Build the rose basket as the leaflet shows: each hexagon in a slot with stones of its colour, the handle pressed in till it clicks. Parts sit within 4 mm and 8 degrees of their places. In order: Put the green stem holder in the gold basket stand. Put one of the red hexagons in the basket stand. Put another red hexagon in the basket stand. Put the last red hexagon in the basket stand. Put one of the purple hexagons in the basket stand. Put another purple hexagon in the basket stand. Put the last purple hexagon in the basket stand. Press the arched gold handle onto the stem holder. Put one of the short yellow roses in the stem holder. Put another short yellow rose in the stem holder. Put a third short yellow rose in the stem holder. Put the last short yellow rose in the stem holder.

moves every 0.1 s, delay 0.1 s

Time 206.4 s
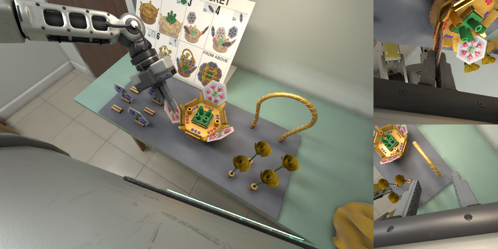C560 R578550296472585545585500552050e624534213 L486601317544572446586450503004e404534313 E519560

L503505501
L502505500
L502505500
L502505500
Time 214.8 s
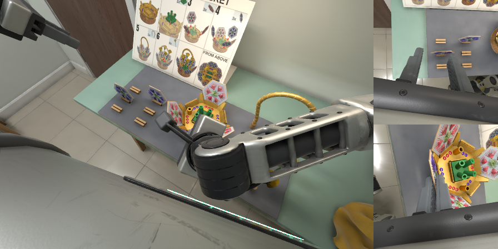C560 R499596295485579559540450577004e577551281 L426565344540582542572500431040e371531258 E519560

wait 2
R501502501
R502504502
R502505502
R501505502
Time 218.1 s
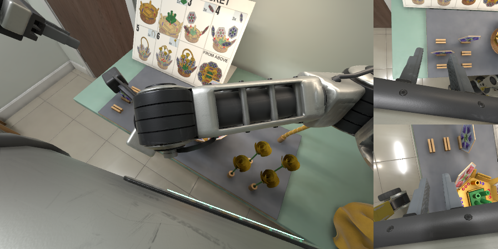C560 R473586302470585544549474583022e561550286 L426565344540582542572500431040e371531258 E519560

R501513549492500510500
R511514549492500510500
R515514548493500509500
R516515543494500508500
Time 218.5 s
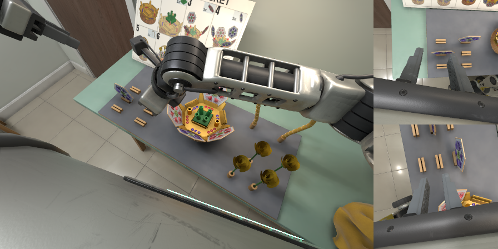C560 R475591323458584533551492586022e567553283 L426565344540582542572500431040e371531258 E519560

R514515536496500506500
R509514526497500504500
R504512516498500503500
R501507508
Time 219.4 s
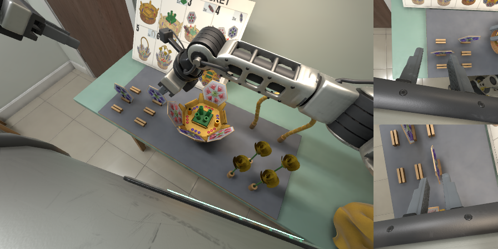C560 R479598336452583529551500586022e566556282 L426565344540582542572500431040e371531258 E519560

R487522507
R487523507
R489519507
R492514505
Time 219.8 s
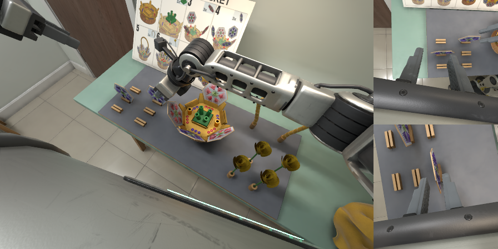C560 R473608339452583528551500586022e559560282 L426565344540582542573500431040e371531258 E519560

R496508503
hold
hold
R500500499500500500478
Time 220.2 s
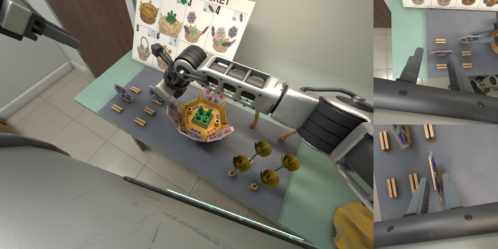C560 R472610340452583529551500586022e557560282 L426565344540582542572500431040e371531258 E519560

hold
R500500500
hold
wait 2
R500491500
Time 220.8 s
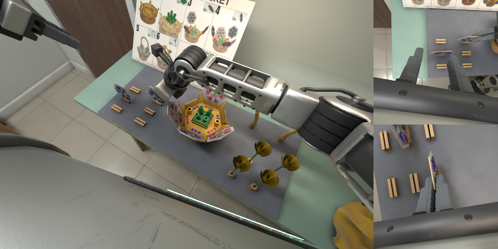C560 R472610340452583529551500586004e557560282 L426565344540582542572500431040e371531258 E519560

R500481500
R501475500499501500500
R503473499497502499500
R509469497493504499500
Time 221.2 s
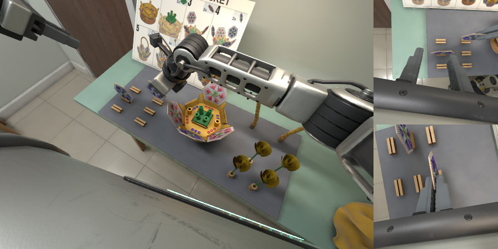C560 R472601339452583528553501585004e558556284 L426565344540582542572500431040e371531258 E519560

R518467495488506499500
R527470493485508499500
R532476491484508498500
R534482491483508498500
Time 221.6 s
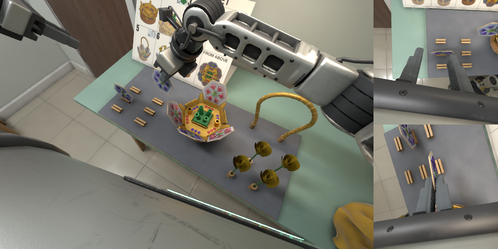C560 R483588337457589516562517577004e564549285 L426565344540582542572500431040e371531258 E519560

R535487490483509499500
R535491490483509499500
R535494490483509498500
R534495491483509498500
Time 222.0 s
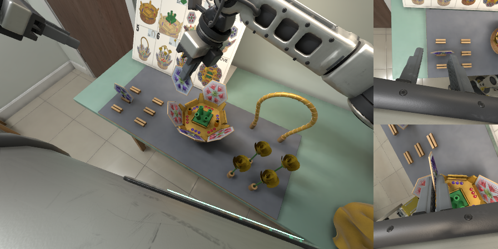C560 R498583332459591499572533562004e572546284 L426565344540582542572500431040e371531258 E519560

R534497491483509498500
R533498490483509498500
R534500490483508498500
R534502490483508498500
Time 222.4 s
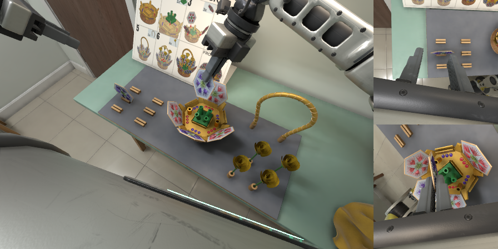C560 R513582328460590481580544542004e578545282 L426565344540582542572500431040e371531258 E519560

R535504489483509499500
R536508489484509499500
R536513489484509498500
R530520489485508498500
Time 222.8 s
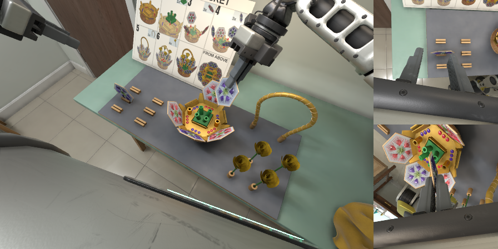C560 R528586324458584465585550519004e584547279 L426565344540582542572500431040e371531258 E519560

R522525490486507499500
R511524493490505499500
R501520497494503499500
R497511499497501499500
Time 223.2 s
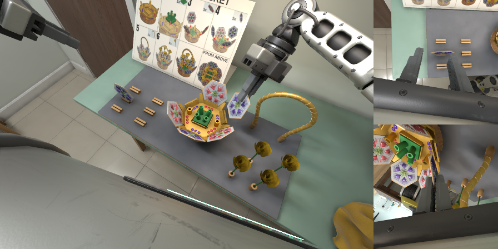C560 R534595320456578455586550504004e584551278 L426565344540582542572500431040e371531258 E519560

hold
hold
hold
R499501500
R498503500
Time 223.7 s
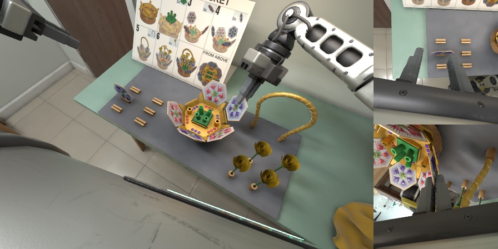C560 R533596320457578455587550503004e583551278 L426565344540582542572500431040e371531258 E519560

R497505500
R497505500
R498505500
R498505500
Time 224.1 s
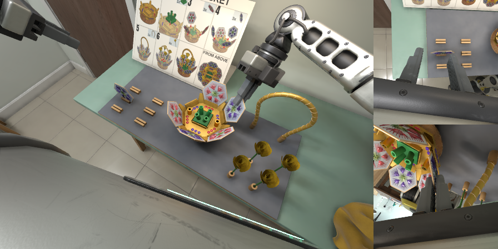C560 R532599320457578455586550503004e582552278 L426565344540582542572500431040e371531258 E519560

R498505500
R498505500
R498505500
R497505500
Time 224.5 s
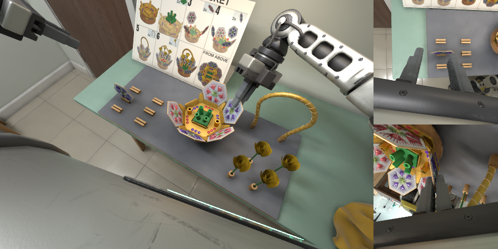C560 R531601320457578455587550503004e581553278 L426565344540582542572500431040e371531258 E519560

R498504500
hold
hold
R499501500500500500512
hold
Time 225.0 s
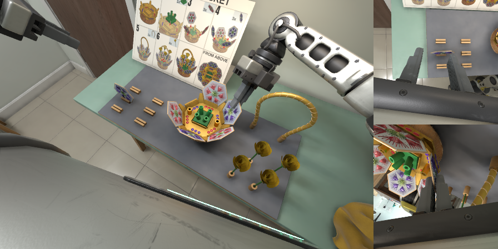C560 R531602320456578455586550503004e581554278 L426565344540582542572500431040e371531258 E519560

hold
hold
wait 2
R505491503 L502504502500504501482
R511481505 L504509503500508501500
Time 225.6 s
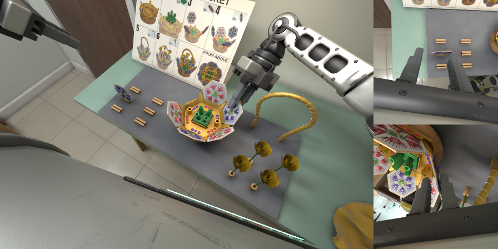C560 R531602320457578455586550503016e581553278 L426565344540582541572500431040e371531259 E519560

R517475509502501499500 L505514503500512501500
R522474511504501498524 L505517503499515501500
R531472511508501497500 L505517503500517502500
R539471509511502496500 L505517503500518502500
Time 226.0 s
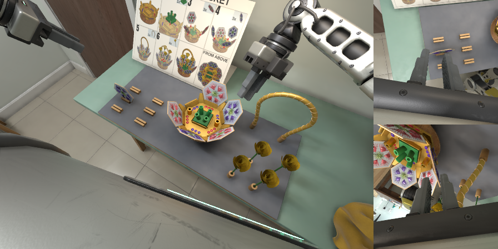C560 R539591324458581459587548504039e586546278 L428571345546583532557500418022e371530264 E519560

R545473501513503495500e539479479 L505516502500519502500
R546478492514503495500 L504515502500519502500
R545483482515503495500 L504515501500519502500
R543485476516503494500 L504515501500519502500
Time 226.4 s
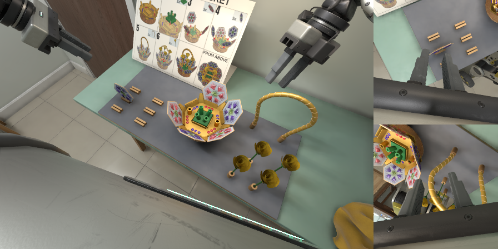C560 R558580323462590478591540510040e604539265 L430578346551584519532502405022e373528271 E519560

R541488472516503494500 L504515501499518502500
R539491470516503494500 L504514501499518502500
R538492468516503494500 L503514501500519502500
R538492468517503494500 L503515501500519502500
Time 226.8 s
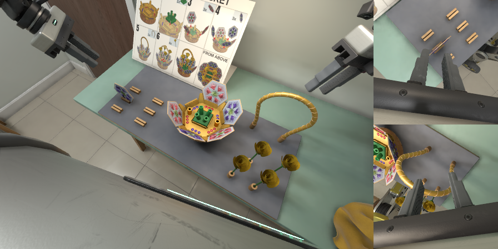C560 R576575311471596503595529514040e620537240 L431584347551586503504501400022e376527280 E519560

R539492469517503493500 L503515501500518502500
R539491469516503493500 L504516501500518502500
R540490468516503494500 L503517501500519502500
R541490468515503495500 L503517501500519502500
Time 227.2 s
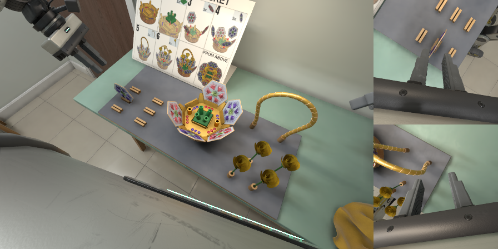C560 R593571298481594529598515515040e624530210 L433591347548587489476501403022e381526289 E519560

R542490469515503495500 L504517501500517502500e513499521
R542489470514503495500 L504516501500514502500e512499518
R539490473511503495500 L503513500500511501500e510500513
R534491477509502496500 L502510499500508501500
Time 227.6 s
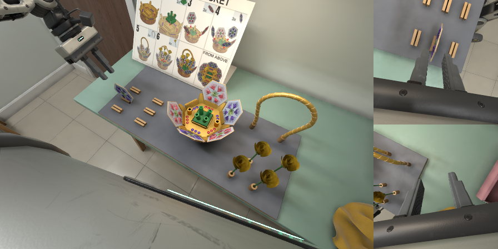C560 R611567285490586550599504513040e617519183 L434598347542588478454500411022e386527297 E519560

R527494483507502498500
R518498488504501499500 L501502500500501500500
R509500494
hold
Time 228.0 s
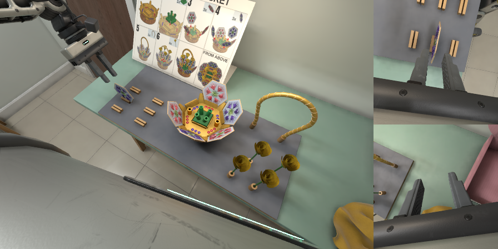C560 R621565278493582557599500511040e612515176 L435600347540588476449500414022e387527298 E519560

R500500500
hold
R500500500 L500501500
L504509498
L508517495
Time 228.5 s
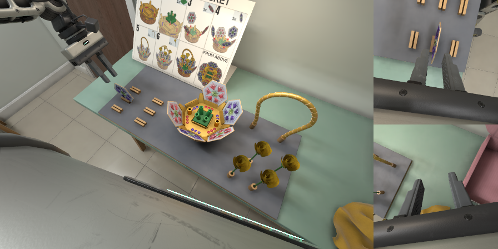C560 R621565278493582557599500511040e612515176 L435601347540588476449500414022e387527299 E519560

L510523493
L510524493
L509520494
L507515496
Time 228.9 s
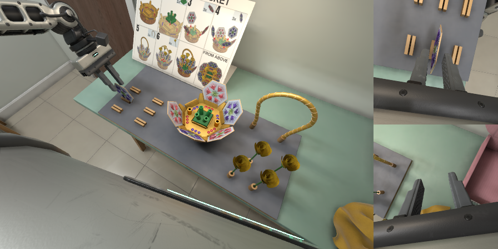C560 R621565278493582557599500511040e612515176 L439610344540588476449499414022e389530300 E519560

L504508498
hold
L500500500
L500500500500500500478
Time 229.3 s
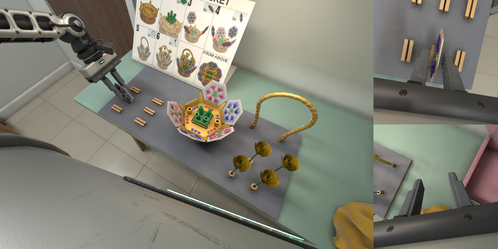C560 R621565278493582557599500511040e612515176 L441613344540588476449500414022e389530301 E519560

hold
hold
hold
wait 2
L500491500500499500500
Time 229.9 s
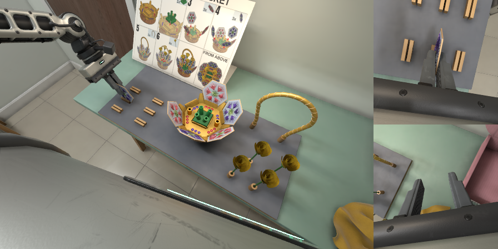C560 R621565278493582557599500511040e612515176 L441613344540588476449500414004e389530301 E519560

L502483500499498500500
L511481499497495500500
L520484498495490500500
L526487497493487500500
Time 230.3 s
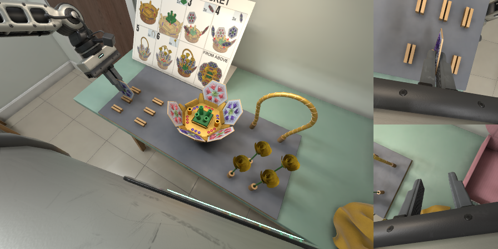C560 R621565278493582557599500511040e612515176 L445606343542587476457496410004e389529300 E519560

L529489497492485500500e505495506
L529491497492485500500e506495507
L528493497492484500500e506496507
L527494497492484499500
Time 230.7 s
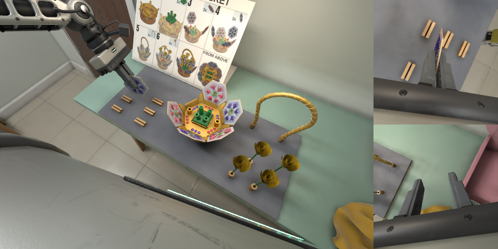C560 R621565278493582557599500511040e612515176 L458602342548584476478484404004e391527303 E519560

L526494498492484499500
L525495497492484500500
L525496497492484500500
L526496498492484500500
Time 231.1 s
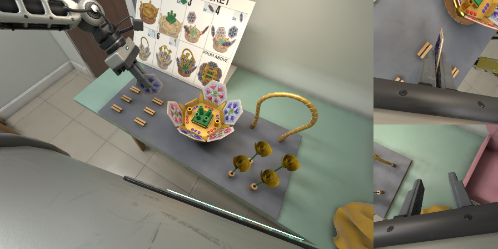C560 R621565278493582557599500511040e612515176 L469600341554581478501473404004e394526305 E519560

L526496498492484499500
L526496497492484499500
L526497497492484500500
L528497497492484500500
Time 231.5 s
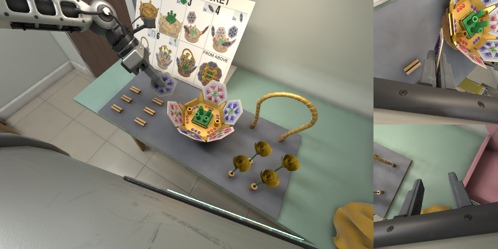C560 R621564278493582557599500511040e612515176 L480599340559579481524461411004e397526308 E519560

L529498497492484500500
L529499496493486500500e514495510
L526500496494488500500e516494511
L521502496495491499500
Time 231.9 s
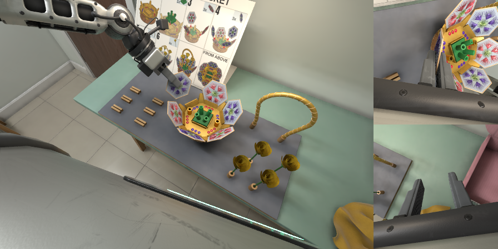C560 R621565278493582557599500511040e612515176 L492598338562577486542452423004e403524313 E519560

L514504496497494499500
L507504498498496500500
hold
hold
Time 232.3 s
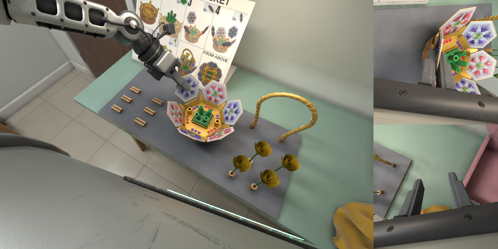C560 R621565278493582557599500511040e612515176 L496599337563576487546449427004e405524314 E519560

hold
L500500499
L500503498501500500500
L501505498
L501505498
L501504498
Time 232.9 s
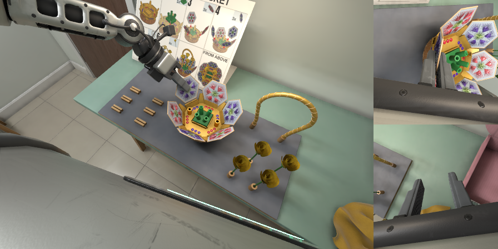C560 R621565278493582557599500511040e612515176 L497601337563576488546450427004e405525315 E519560

L501505498
L502505498
L501505498
L501505498
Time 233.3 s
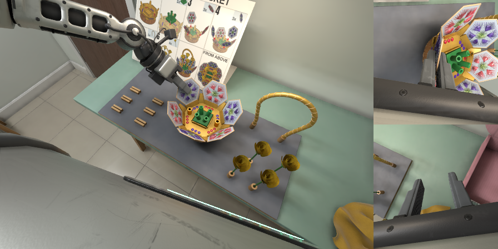C560 R621565278493582557599500511040e612515176 L497603336564576488546450427004e406526315 E519560

L501505497
L501503498
hold
hold
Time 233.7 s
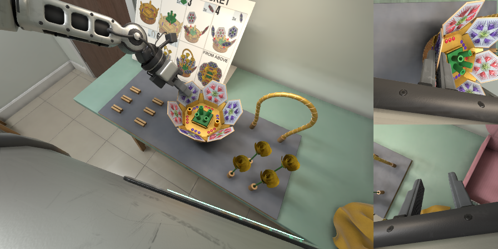C560 R621565278493582557599500511040e612515176 L498604335563576488546450427004e406526315 E519560

L500500500500501500512
hold
hold
hold
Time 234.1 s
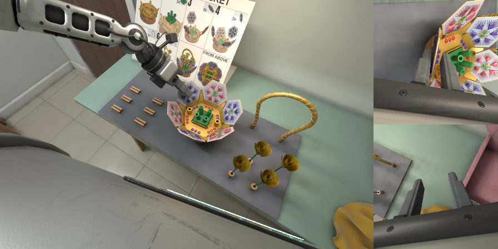C560 R621565278493582557599500511040e612515176 L498604335563576487546450426016e406526315 E519560

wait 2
R492499505500498500490 L495491503
R482498510500495499500 L490482506
R472499515499490499500 L486476508
R466500518498487499500 L482475508501499501524
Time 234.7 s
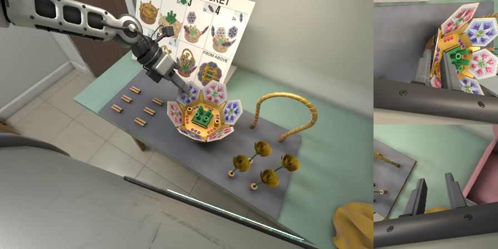C560 R614564282490582556598499519030e614517179 L494598337563576488546450426016e403524313 E519560

R463501520498485499500 L472475507503498502500
R463502520498484498500 L461476506506496503500
R463502520498483498500 L455477504509495504500
R465502519498483499500 L452478504510494505500
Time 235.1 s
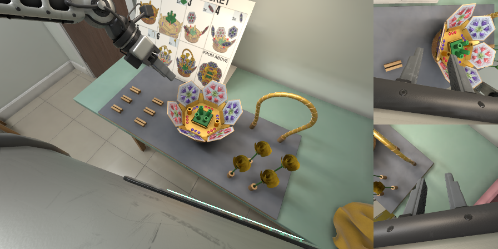C560 R598565290479584549591498542030e621523192 L479587340561580498552459425040e390520301 E519560

R467503518498483499500 L450478505511494506500
R467503517498483499500 L449478505512493506500
R466503518498483498500 L449478505512493507500
R465503518498483498500 L449478505512493507500
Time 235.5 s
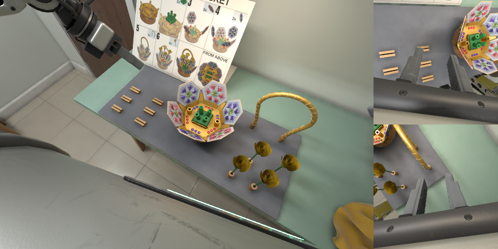C560 R583566298469586540577498564030e624531209 L457578342553583518562477425040e377526282 E519560

R464504519497483499500e500512547 L449478505511493506500
R464506519497483499500e496512548 L450478504510494506500
R465506519498485499500e493513545 L453481504509495505500
R469507517499488499500e492511537 L459483503508496504500
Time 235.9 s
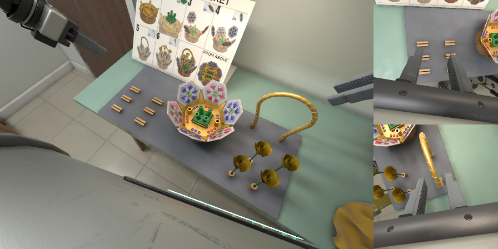C560 R568568306462588528559500581030e623537230 L436568343543583535570494429040e372534265 E519560

R477507512499492499500e493506527 L469488502505497503500
R485507508500495500500 L479493502503498502500
R493505504500498500500 L489497501
hold
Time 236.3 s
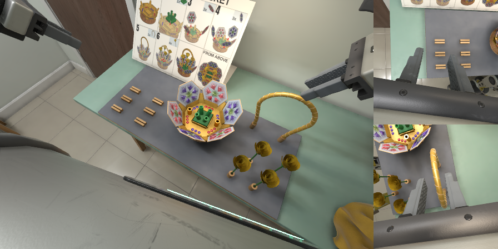C560 R560571310461589524552500586030e620539238 L426564344540582541572499431040e371537259 E519560

R500500500500500500500
hold
R500501500
R499508501
R498515502
R497519503
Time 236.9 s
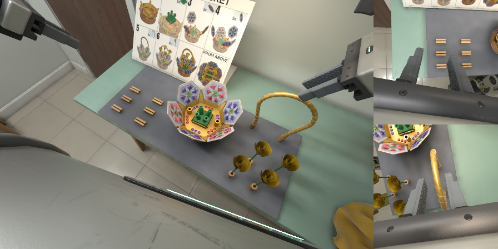C560 R560573310461589524552500586030e620540238 L426565344540582541572499431040e371537259 E519560

R496519503
R496517502
R498513501
R499507500
